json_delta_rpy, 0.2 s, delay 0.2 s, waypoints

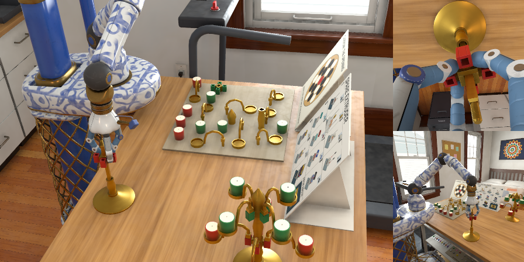R 240 -438 173, -4 -5 -100, -52 -85 6, 23, tips 0 -8 145, 23 11 145, -22 11 145. Base. Camera 833 -1457 1050, -24 78 -58, 96 25 -6

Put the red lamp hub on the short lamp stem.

{"arm": {"position": {"x": 0.8, "y": 0.8, "z": -32.5}, "rotation": {"roll": -14.5, "pitch": 8.5, "yaw": -1.1}, "grip": 0.05, "thumb": {"thumb_x": 0.0, "thumb_y": 7.7, "thumb_z": -4.0}, "index": {"index_x": -14.0, "index_y": -8.2, "index_z": -6.7}, "middle": {"middle_x": 13.9, "middle_y": -7.4, "middle_z": -6.5}}, "base": {"forward": 0.3, "left": 0.2, "turn_left": 0.0}}
